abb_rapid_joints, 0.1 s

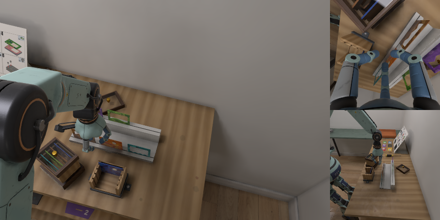R joints -10 27 106 -2 40 8, 458 84 922, -1 0 -100, 100 5 -1, 30, tips 0 -24 146, 20 12 147, -20 12 147. Torso joints 285. Base. Camera 97 -197 1701, 59 9 -80, 28 -95 10
MoveAbsJ [-10.0,27.4,106.4,-1.7,39.6,8.2], vmax, fine, tool0;
g_MoveTo 30.5;
Set_thumb [0.0,-23.7,146.1];
Set_index [19.8,11.8,146.7];
Set_middle [-19.8,11.7,146.7];
Set_torso [284.6];
Set_base [0.0,0.0,0.0];

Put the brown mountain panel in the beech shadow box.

MoveAbsJ [-14.2,31.7,99.1,-2.3,42.1,12.9], vmax, fine, tool0;
g_MoveTo 30.0;
Set_thumb [0.0,-23.5,146.0];
Set_index [19.6,11.7,146.8];
Set_middle [-19.4,11.4,146.7];
